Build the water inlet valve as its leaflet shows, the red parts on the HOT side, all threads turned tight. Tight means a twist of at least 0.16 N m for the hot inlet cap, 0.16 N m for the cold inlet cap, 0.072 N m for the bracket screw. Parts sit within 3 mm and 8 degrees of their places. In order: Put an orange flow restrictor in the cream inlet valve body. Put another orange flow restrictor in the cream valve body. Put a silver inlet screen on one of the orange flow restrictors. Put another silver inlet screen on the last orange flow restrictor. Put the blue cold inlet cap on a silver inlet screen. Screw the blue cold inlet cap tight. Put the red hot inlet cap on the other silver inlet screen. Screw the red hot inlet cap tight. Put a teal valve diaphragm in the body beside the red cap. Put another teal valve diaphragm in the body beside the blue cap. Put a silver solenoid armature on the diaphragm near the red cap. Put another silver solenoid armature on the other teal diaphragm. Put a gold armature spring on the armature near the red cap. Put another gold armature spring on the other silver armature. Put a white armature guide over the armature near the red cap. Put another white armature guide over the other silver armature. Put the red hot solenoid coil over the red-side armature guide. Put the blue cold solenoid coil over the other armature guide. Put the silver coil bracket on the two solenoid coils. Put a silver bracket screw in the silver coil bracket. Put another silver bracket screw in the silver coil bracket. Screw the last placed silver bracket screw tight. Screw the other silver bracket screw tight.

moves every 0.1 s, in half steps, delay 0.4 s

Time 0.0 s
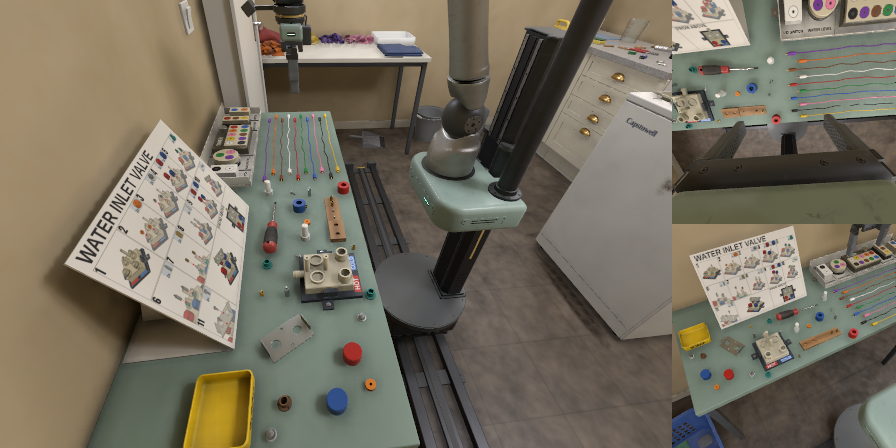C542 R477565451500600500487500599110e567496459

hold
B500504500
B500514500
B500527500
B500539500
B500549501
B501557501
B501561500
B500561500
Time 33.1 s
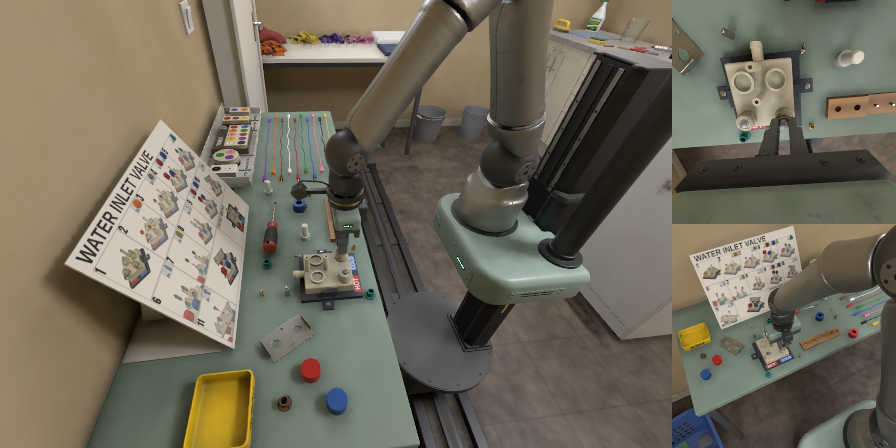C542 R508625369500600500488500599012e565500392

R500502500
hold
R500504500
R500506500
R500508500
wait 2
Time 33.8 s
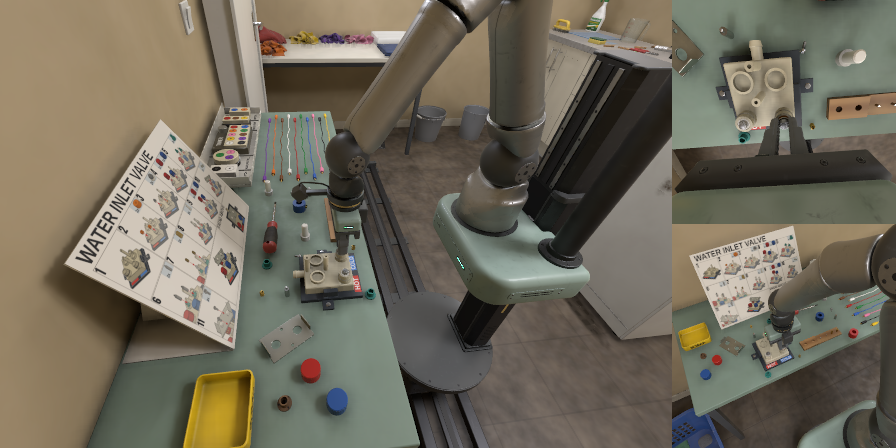C542 R508626369500600500488500599012e565500392

R500510500
R500518500
R500522500
R500526500
R500528500
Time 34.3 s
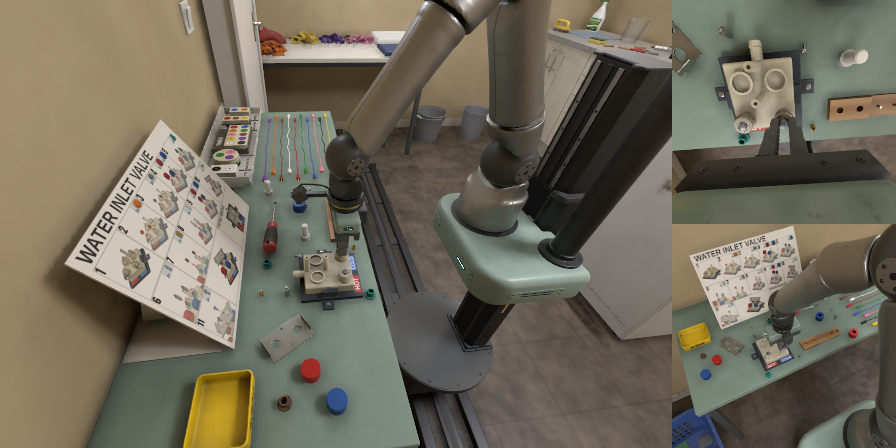C542 R508627369500600500488500599012e564501392

R500526500
R500514500
R500502500
R500498500
hold
hold
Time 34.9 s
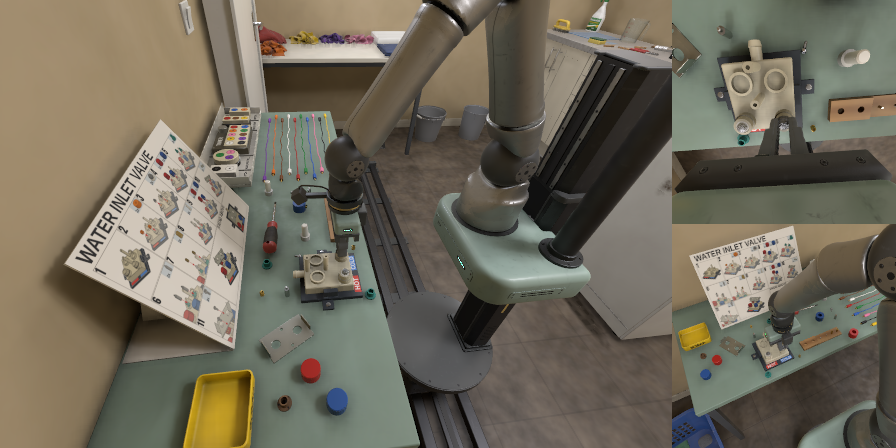C542 R508628369500600500488500599012e563501392

R500498500500500500510
R500498500500500500506
hold
hold
hold
hold
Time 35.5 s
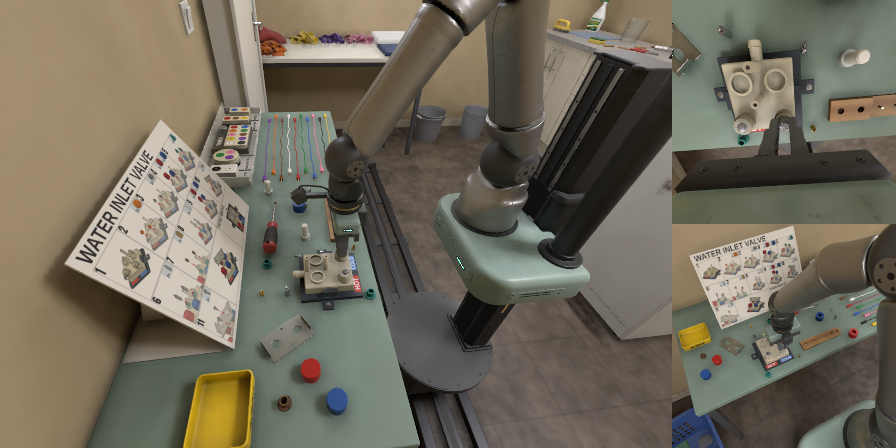C542 R508627369500600500488500599022e564501392

R500486497500498500532
R500472487500494500500
R500466462500486500500
R498468434500480500500
R498478412500476500500
R499490403500470500500
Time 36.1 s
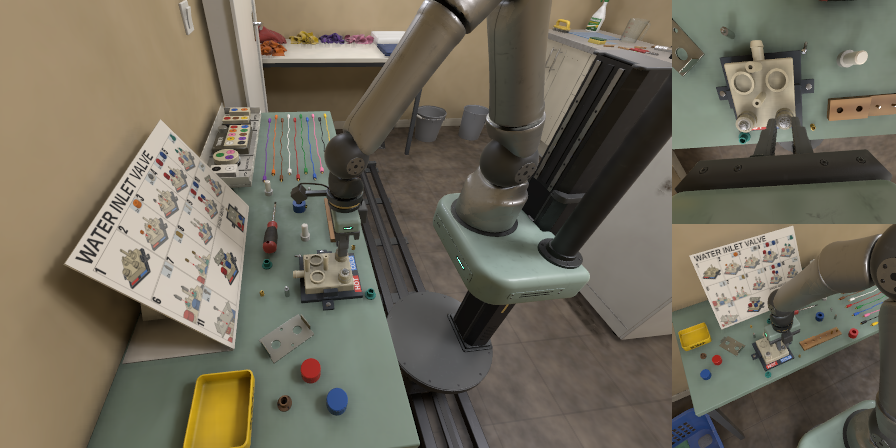C542 R508625368500600500487500599036e564501392

R498498399500466500500
R498500399500466500500
R496500400500466500500
R496500400499464498500
R496504400500464500500
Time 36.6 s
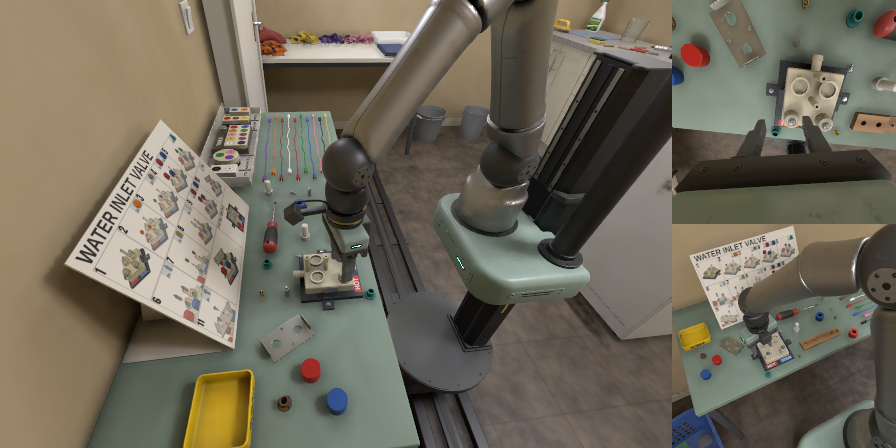C542 R507619350500600500468500595050e565501387

R499508400500464500500
R499514403498466501500
R497520410498472501500
R498528422500476500500
R499534439500480500500
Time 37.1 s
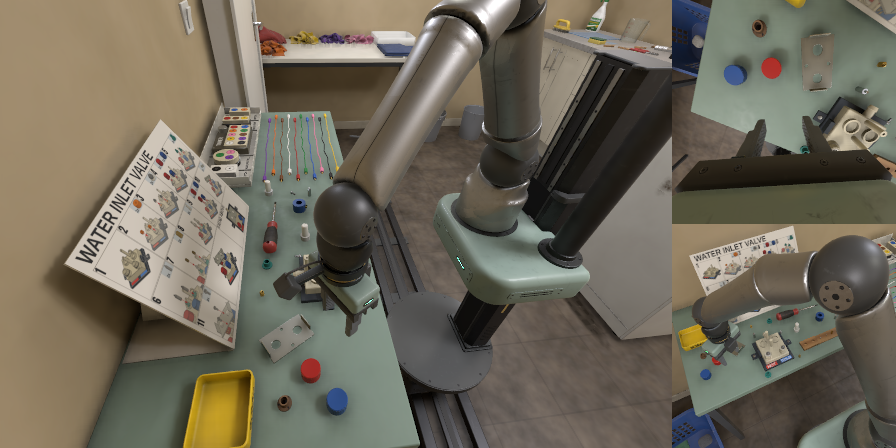C542 R506620319500600501435500576050e557508375

R498538460498486501500
R498538476498490501500
R498530488498494501500
R500522497499496498500
hold
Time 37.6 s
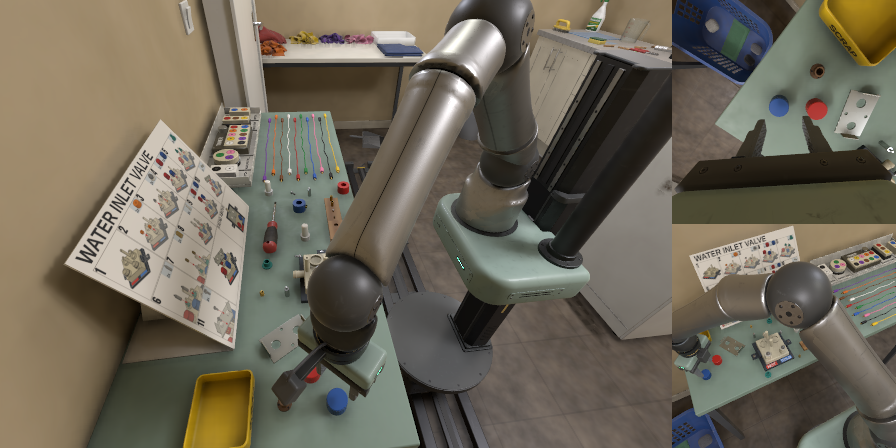C542 R506627298500600501419500558050e549520362

R500504500500500500500
R500500500
hold
hold
hold
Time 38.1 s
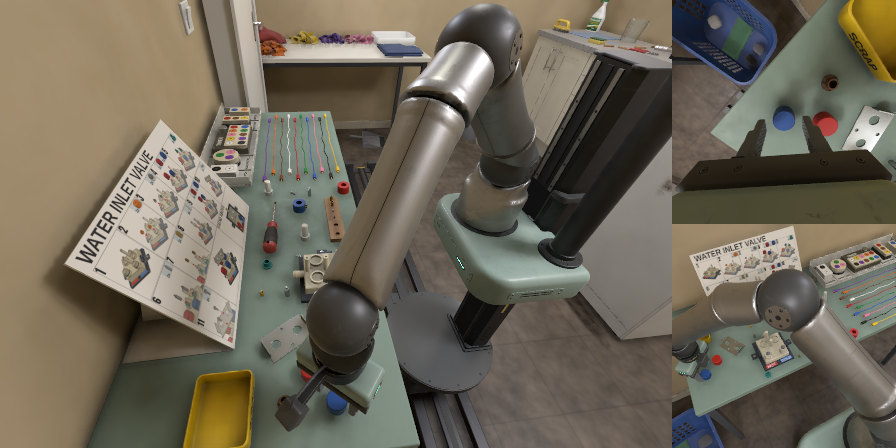C542 R506633296501600500416500554050e546524359

R500512500
R500524500
R500526500
R500520500
R500512500
hold
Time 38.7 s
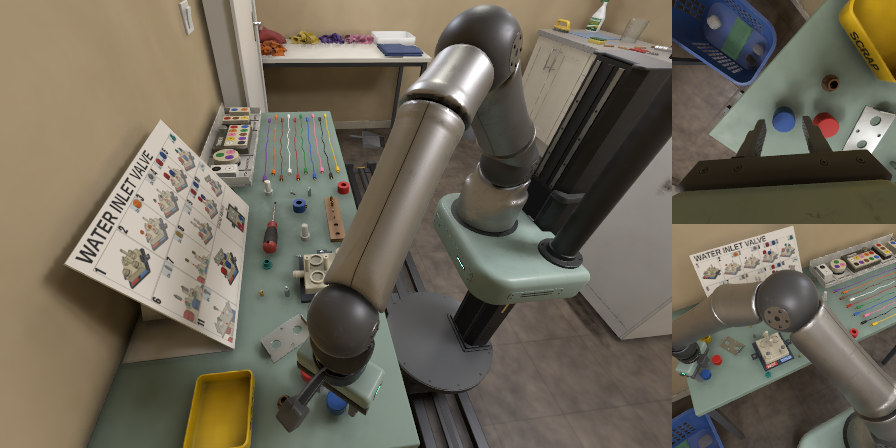C542 R506635296500600500416500554050e546525359

hold
hold
hold
R500500500500500500478
hold
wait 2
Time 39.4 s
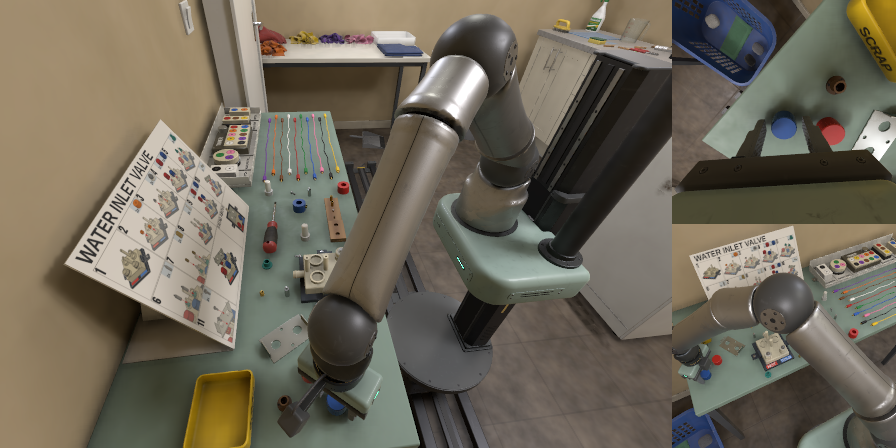C542 R506638296500600500416500554050e545527357

hold
R500500500500500500493
hold
R500500500500500500504
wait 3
R500484503500492500500
R499464508500480500500
R500446531500462500500
R501438556500444500500
R503444580500428500500e504452581
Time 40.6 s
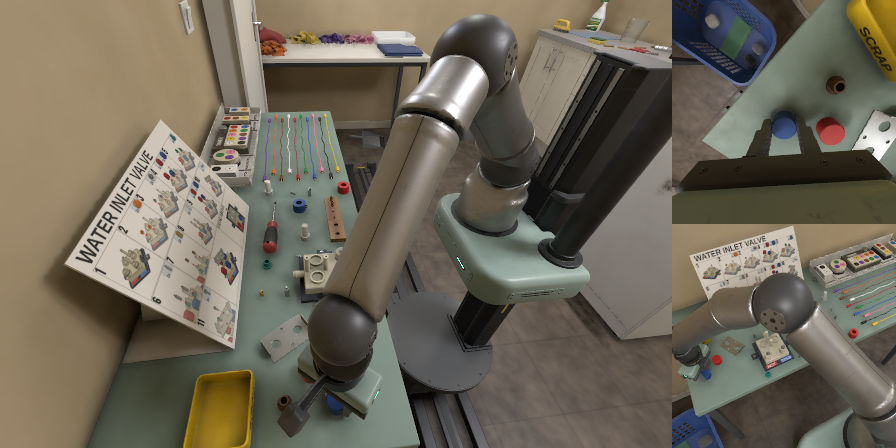C542 R506638296500600500416500554033e545527357

R503460593500416500500
R503474598502410499500
R503482598502408499500
R503490598502408499500
R503494598500408500500
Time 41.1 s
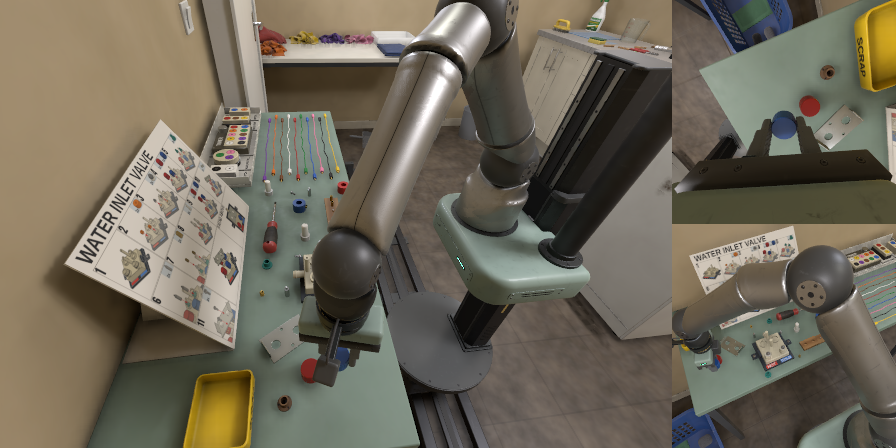C542 R506624310500600500400500506033e547517371

R503496598500406500500
R502498601502408499500
R503500598502414499500
R502500594500422500500
R501502584500436500500
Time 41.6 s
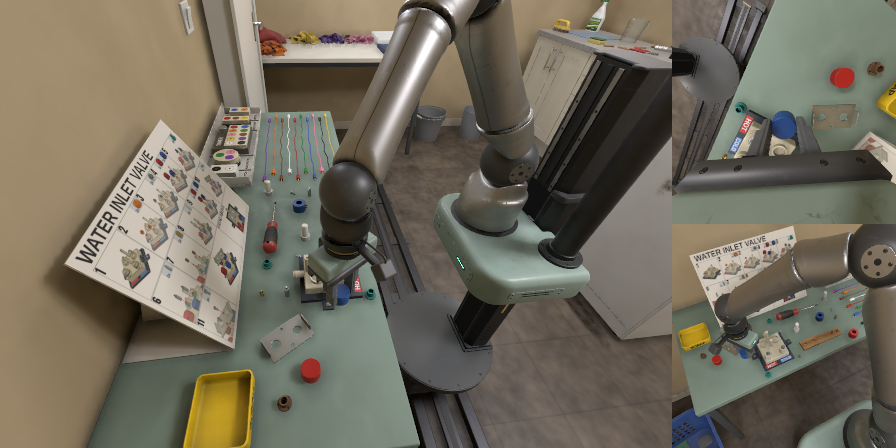C542 R507620337499600500432499427033e550508393

R503506570500452500500
R502514550500466500500
R501518533502478499500
R500518516502488499500
R501514504
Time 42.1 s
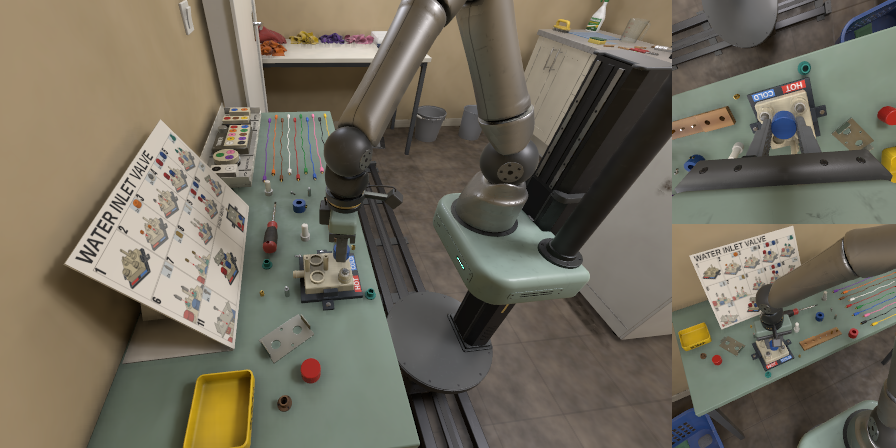C542 R508620363499600500497500400033e556504411

R500508500
hold
hold
hold
R500504500
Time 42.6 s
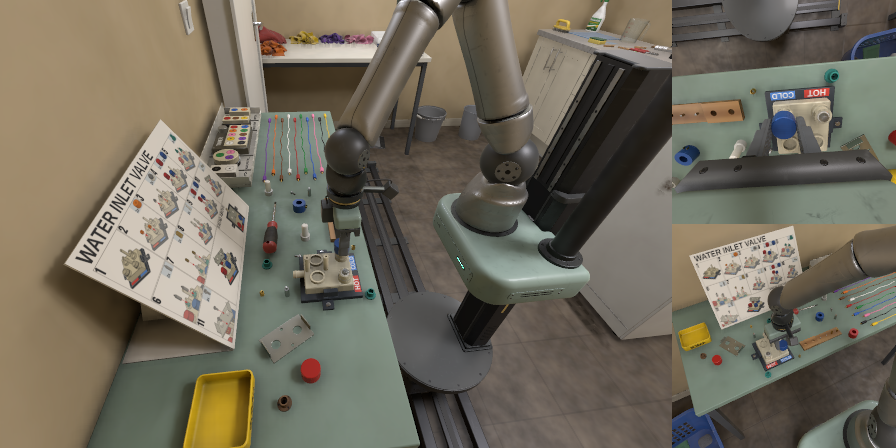C542 R508624369500600500512500401033e556505416

R500508500
R500510500
R500508500
hold
hold
R499502498500548500500
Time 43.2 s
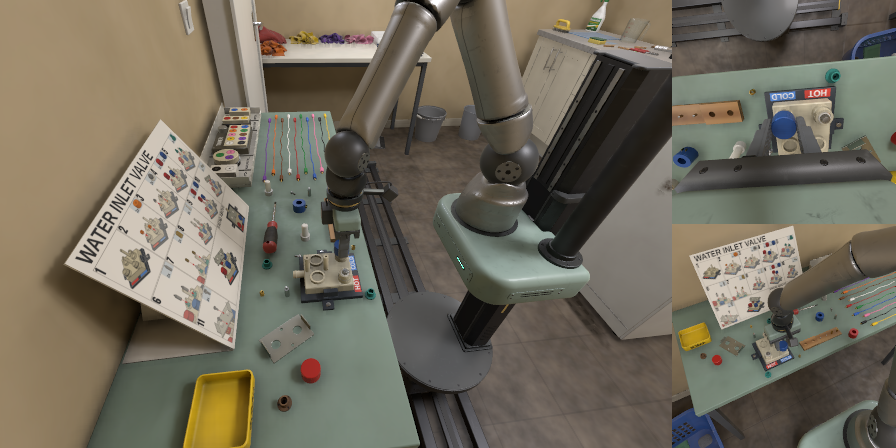C542 R508626369500600500512500401033e555505416

R499502498500596500500
R499502498500612500500
R500502500498612501500
R500502500501614502500
R500502500500614500500
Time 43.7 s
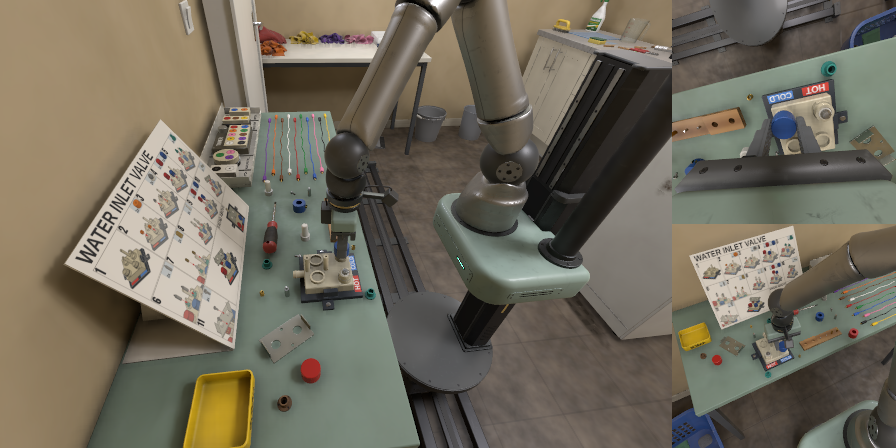C542 R508626369500600500487500401033e555505414

R500502500500612500500
R500502500500612500500
R500502500500612500500
R500502500500612500500
R500502500500612500500
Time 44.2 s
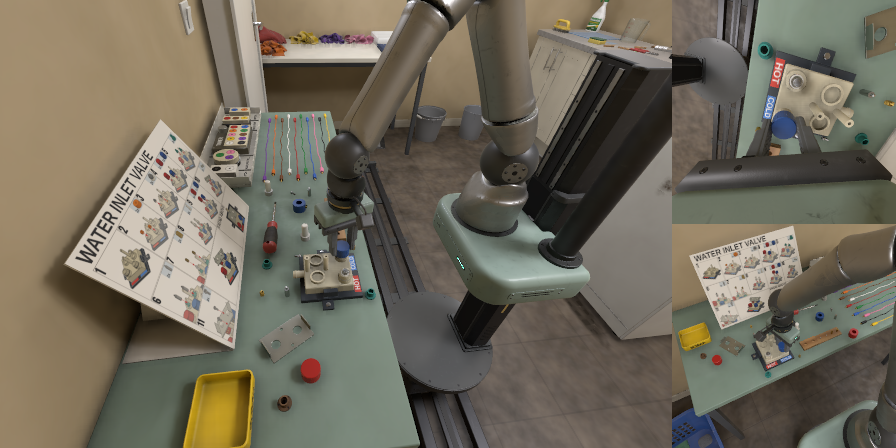C542 R508626369500600500411500454033e559502405

R500502500500612500500
R500502500500614500500
R500502500500612500500
R500502500500612500500
R500502500500612500500
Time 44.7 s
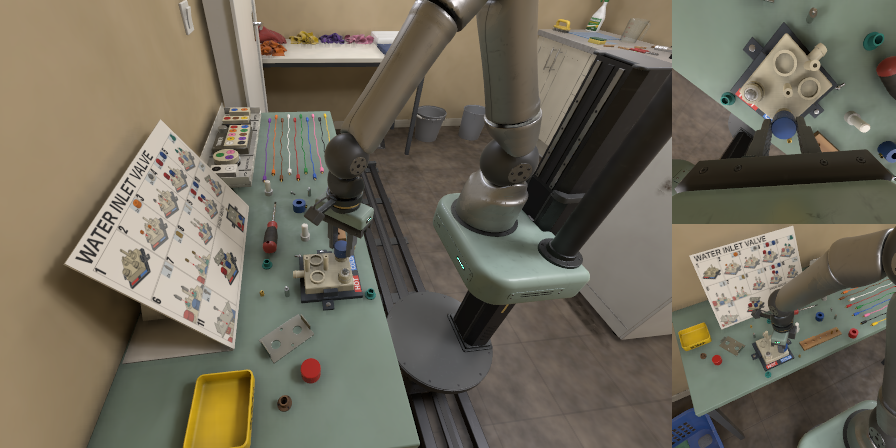C542 R508626369500600500424500565033e562501399

R500502500500612500500
R500502500500612500500
R500502500500614500500
R500502500500612500500
R500502500500612500500
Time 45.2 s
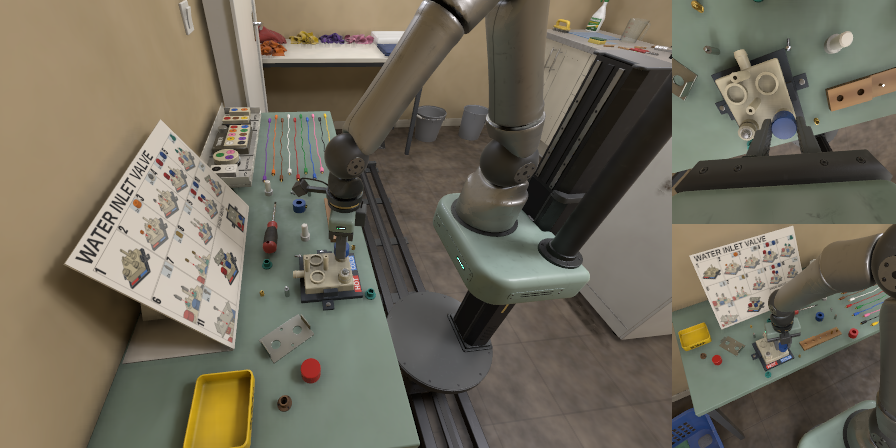C542 R508626369500600500521500598033e564501393

R499502498500612500500
R499502498500612500500
R499502498500612500500
R499502498500612500500
R499502498500612500500e506502485
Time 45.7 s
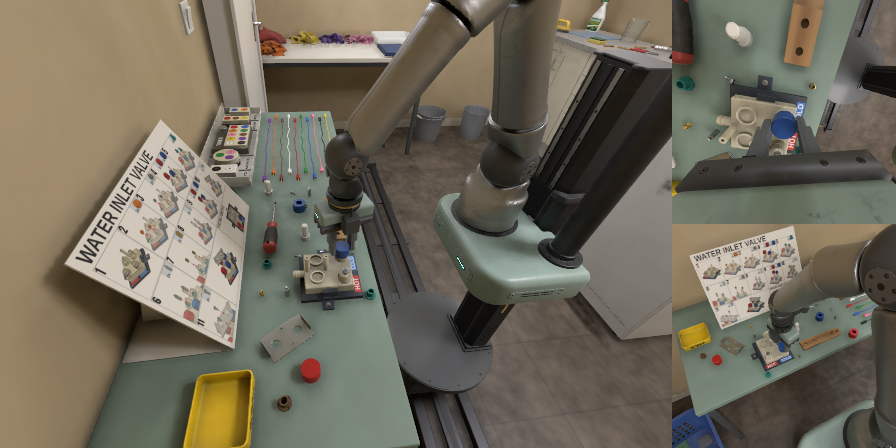C542 R508627369500600500596500527033e566501387

R499502498500612500500
R499502498500604500500
R499502498500564500500
R499500498500522500500
hold
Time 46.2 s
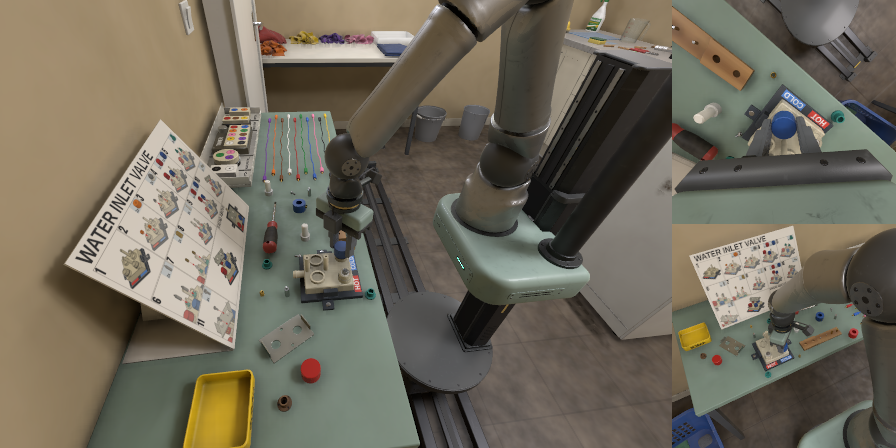C542 R508627369500600500570500428033e568501382

hold
R499500498500498500510
R499500498500498500508
hold
hold
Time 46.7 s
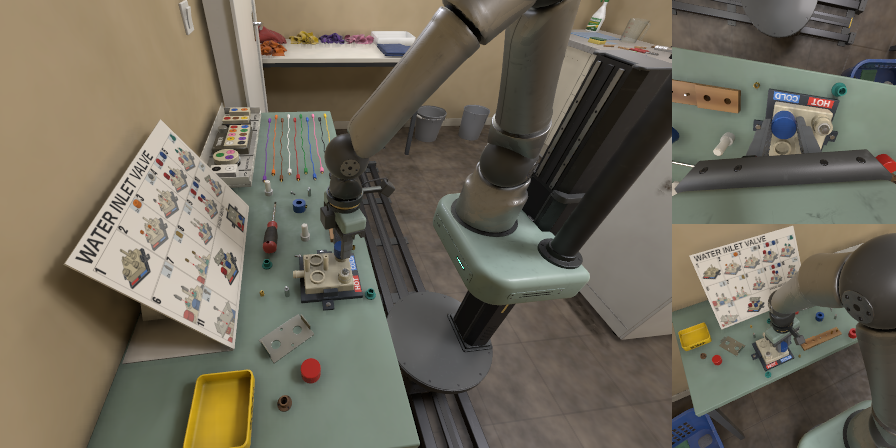C542 R508627369500600500536500407033e569502379

R500500500500492500500
R500500500500454500500
R500500500498414501500
R501500502498394501500
R500500500500392500500
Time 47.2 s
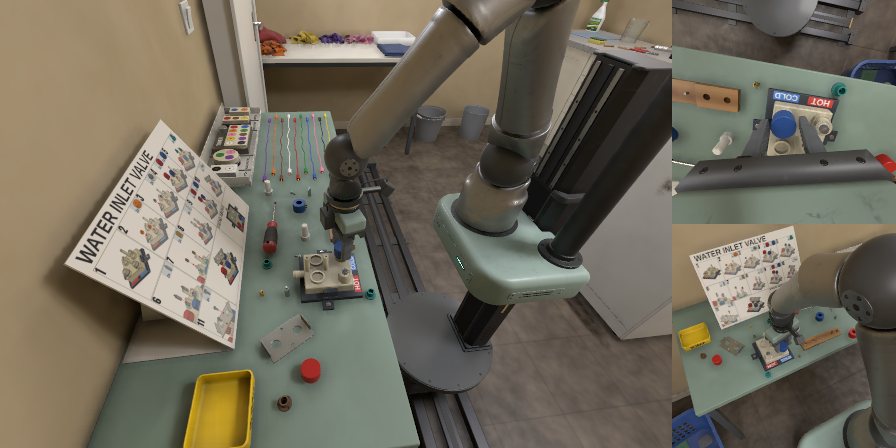C542 R508627369500600500538500407041e569502379

R500500500500392500500
R500500500500392500500
R500500500500392500500
R500500500500392500500
R500500500500392500500
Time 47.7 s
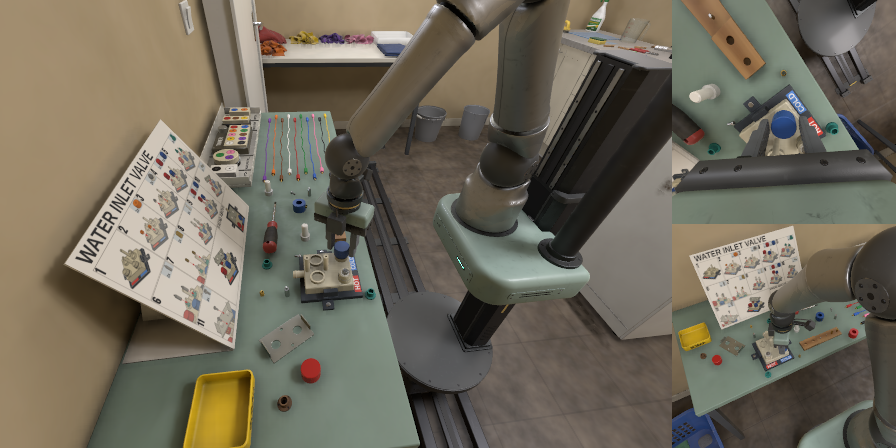C542 R508627369500600500595500468041e567501383

R500500500500392500500
R500500500500392500500
R500500500500392500500
R500500500500392500500
R500500500500392500500
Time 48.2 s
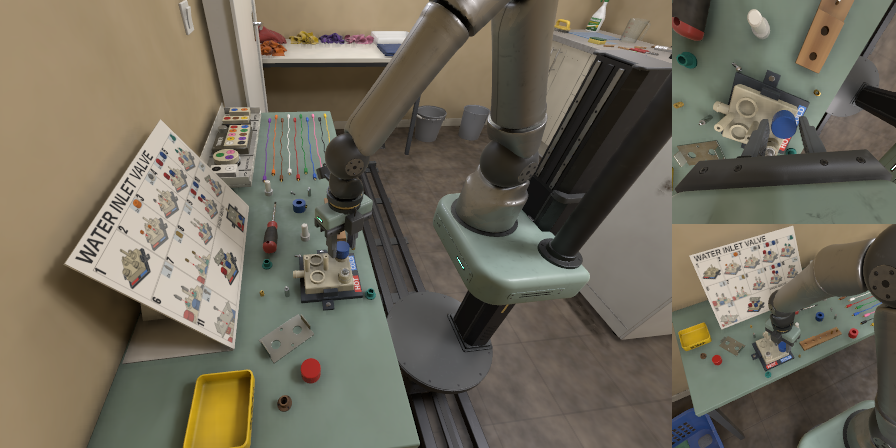C542 R508627369500600500582500557041e565501389

R500500500500392500500
R500500500500392500500
R500500500500392500500
R500500500500392500500
R500502500500392500500
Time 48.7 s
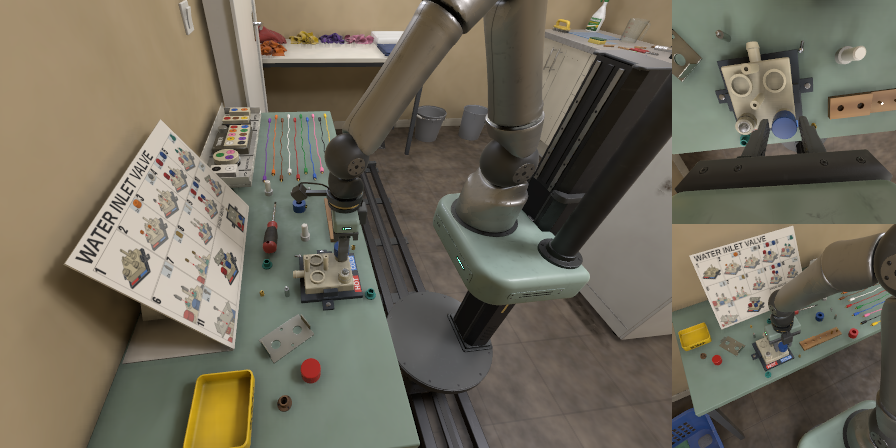C542 R508627369500600500482500598041e564501394

R500502500500392500500e487504526
R500500500500392500500
R498498501500392500500
R500500500500392500500
R500500500500392500500
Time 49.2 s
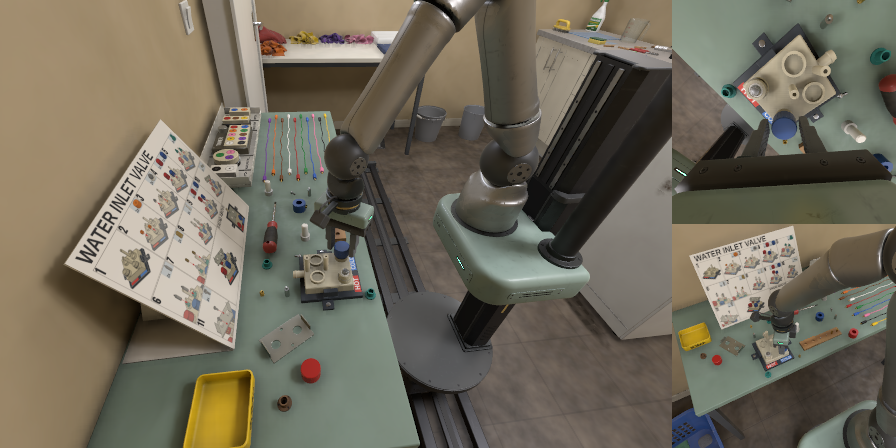C542 R508627369500600500406500534041e561501399

R500500500500392500500
R500500500500392500500
R500502500500392500500
R500500500498392501500
R500500500498392501500
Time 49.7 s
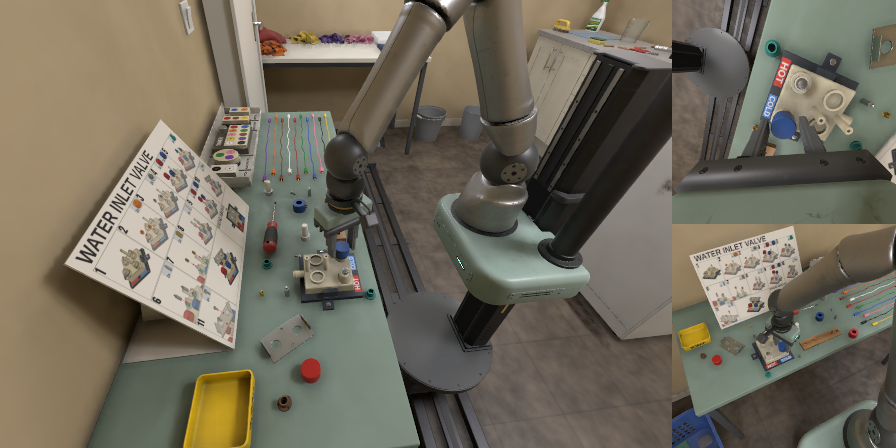C542 R508627369500600500423500436041e558503406

R500500500500392500500
R500500500500392500500
R500500500500400500500e473526553
R501500502500438500500
hold
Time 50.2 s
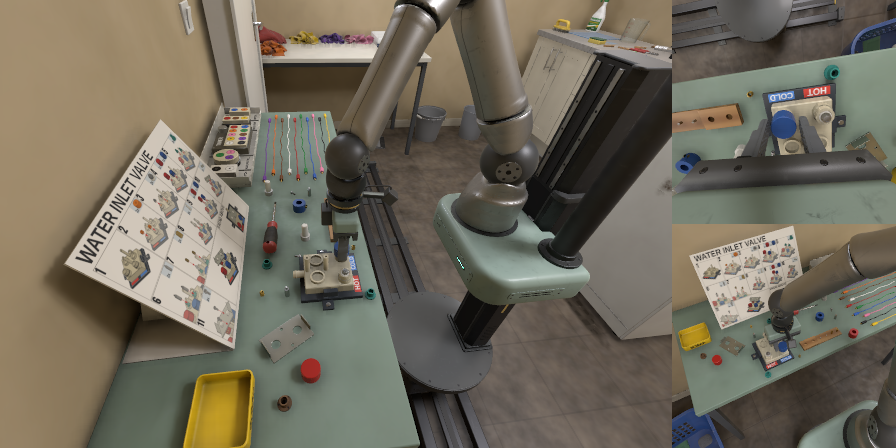C542 R508627369500600500516500401041e554505415

R502500499500498500500
hold
R500500500500500500487
hold
hold
